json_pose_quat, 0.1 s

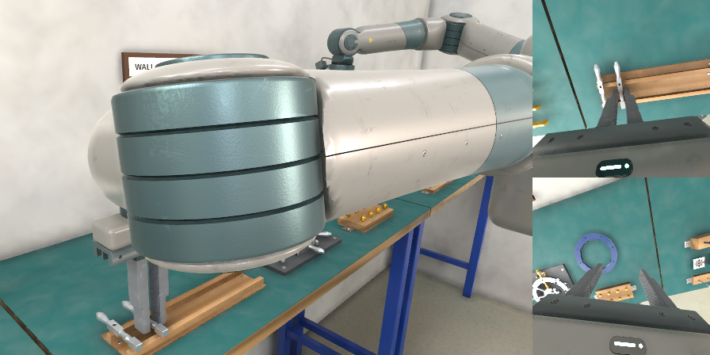R 607 -176 958, 0 0 -100, -36 -93 0, 87. L 429 535 808, 0 0 -100, 5 -100 0, 16. Base. Camera -37 809 1186, 65 -71 -29, -73 -68 4
{"right": {"position": [0.607, -0.176, 0.958], "rotation": [0.001, -0.983, 0.185, -0.001], "gripper": 0.087}, "left": {"position": [0.429, 0.535, 0.808], "rotation": [0.002, 1.000, 0.023, -0.001], "gripper": 0.016}, "base": [0.000, 0.000, 0.000]}

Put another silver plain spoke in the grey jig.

{"left": {"rotation": [-0.001, 1.000, 0.023, 0.002], "gripper": 0.000}}
